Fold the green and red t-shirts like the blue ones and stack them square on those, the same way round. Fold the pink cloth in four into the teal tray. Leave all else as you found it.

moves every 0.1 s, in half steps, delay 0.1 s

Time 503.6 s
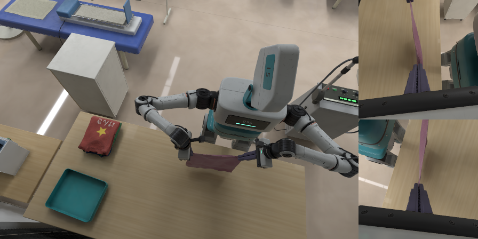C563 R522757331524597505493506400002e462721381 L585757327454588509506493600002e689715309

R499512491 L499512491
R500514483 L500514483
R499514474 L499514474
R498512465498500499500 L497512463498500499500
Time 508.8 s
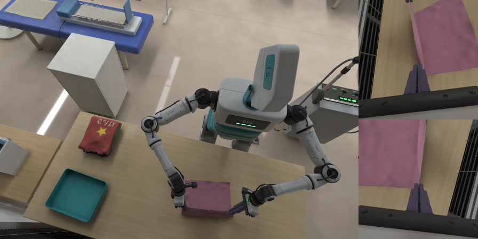C563 R518811272521588458494458410002e467741366 L580812269451582470505537593002e686745308

R503504555494498500500 L501504558496500499500
R501506552493498502500 L502506556496502499500
R500506549493500502500 L501506554496502500500
R502508546494500500500 L502508550496500500500e507508505
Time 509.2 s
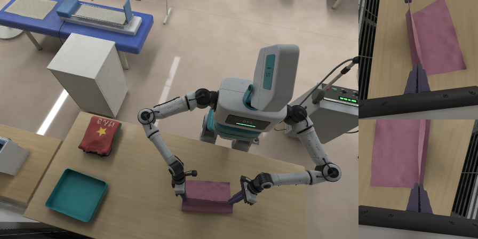C563 R518812284521586453495453412002e463741377 L581813281451581468506540591002e688748310

R502510544494500500500 L502510546
R501514541494500500500 L501512543498500499500
R502518539496500500500 L501518543
R501520537496500500500 L501520541
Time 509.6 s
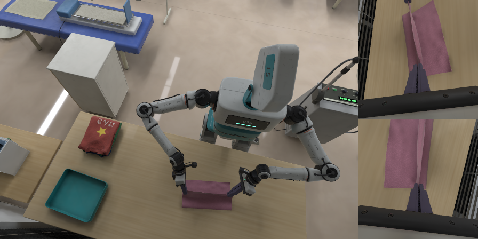C563 R518815293521583449495449414002e461741386 L581816291451580466506542591002e689751311

R502524535494500500500 L502524539497500501500
R502526535494500500500 L502526535
R501526530494500500500 L500526532
R500522523496500500500 L501522526498502499500
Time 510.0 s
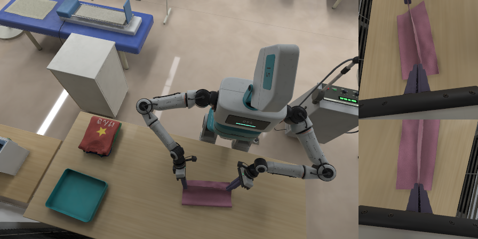C563 R518821300521581445495445417002e460741393 L581821299450580465505543590002e689757313

R501518515 L502518518
R501510509 L501510509
R501502503498500499500
R500500500
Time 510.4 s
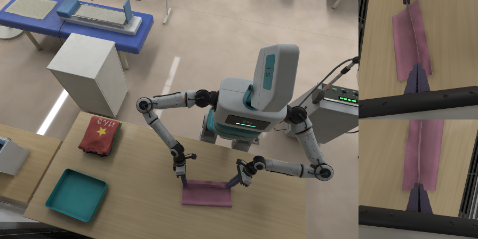C563 R519823303521580444494444417002e460742394 L582824302450580465506543590002e688759313

hold
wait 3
R499502502 L501502503
R500504504 L500504504
R501508509 L501508509
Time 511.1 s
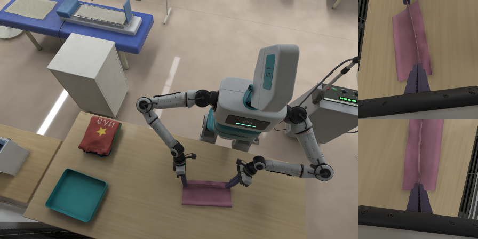C563 R519824303521580444495444417002e460742395 L582824302450580465506543590002e689759314

R500510511497500501500 L500510511
R500510511 L502510511
R502510511 L502510511
R501508509 L501508509
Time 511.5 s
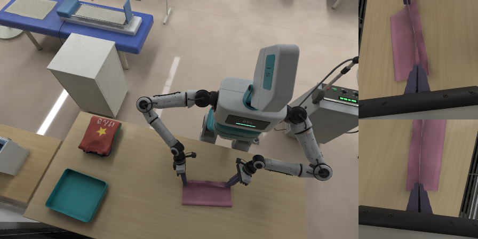C563 R519826305520580443495443418002e460742396 L582826304450579465506543590002e688761314

R500506506 L500506506
R500502504498500499500 L500504504
R499500502
hold
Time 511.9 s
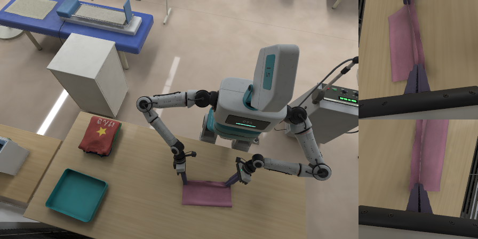C563 R519827306521579443495442418002e460742397 L582827305450580465506543590002e688762315

hold
hold
R500500500500500500510 L500500500500498500510
R500500500500500500505 L500500500500498500505
R500498500500500500508 L500498500500500500508
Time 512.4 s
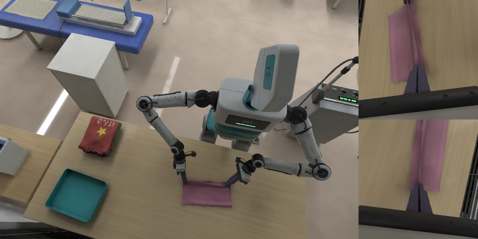C563 R519827306521579443495443418002e460742397 L582827305451580465505543590002e688762315

hold
R499496502500500500509 L499496502
R500494506 L502494507e499494497
R499494513502500501508 L502494511500500500504e499496497
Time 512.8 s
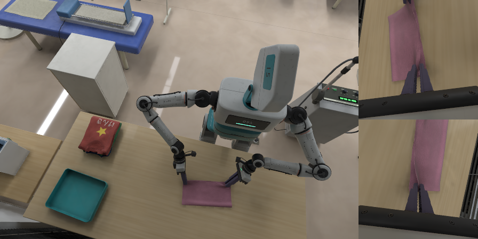C563 R519826307521579443495443418013e460742398 L582826306451580465506543590009e688762314

R497494520 L505494519e502500501
R494490526 L508490524
R495486524504500500500 L510486523502500501500
R497482518509500499505 L510482519506500500505
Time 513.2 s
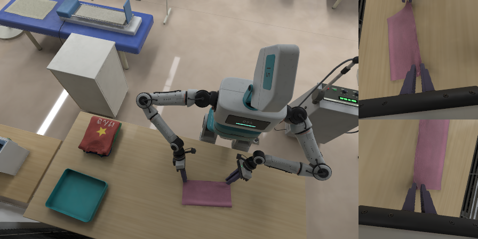C563 R518824312520581444495444417013e459739402 L584824311450580465506543590013e689761315

R499468513512498496500 L508468512511500498500
R500456511517498494500 L507454509516500498500
R503456510515498495500 L507456509515500499500
R504464506512498496500 L506464507513500501500
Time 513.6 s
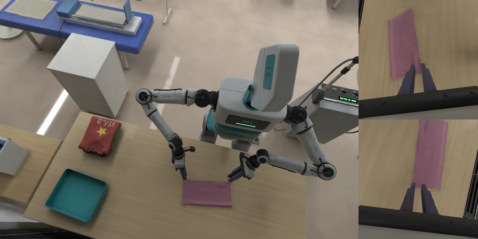C563 R518815314524585453494453412018e459736404 L585816313451583473506534594018e691755313

R501480503 L502480501
R500494500503500499503 L500494500503500499500
R500500500500500500500 L500500500
hold
